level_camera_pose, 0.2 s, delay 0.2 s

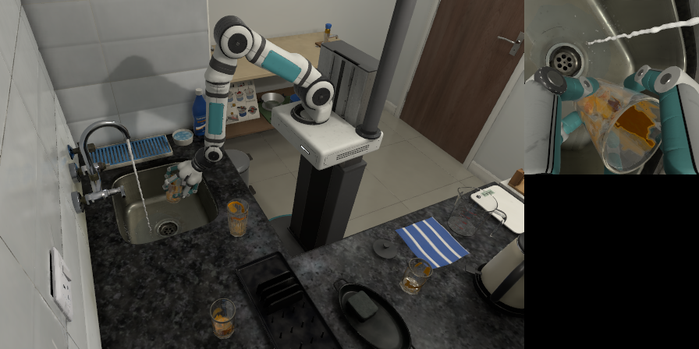R -303 961 1004, -66 75 -4, -30 -21 93, 57, tips 0 -36 145, 35 -13 144, 20 32 145, -20 29 145, -42 -14 145. Base. Camera 1804, 3 66 75, 100 -5 0
R424740501434575496470479593057t500500500i500500500m500500500r500500500l500500500 B500500500

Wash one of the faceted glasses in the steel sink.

R408756490438573472440478577042t500524488i472520485m488467484r516468480l533512485
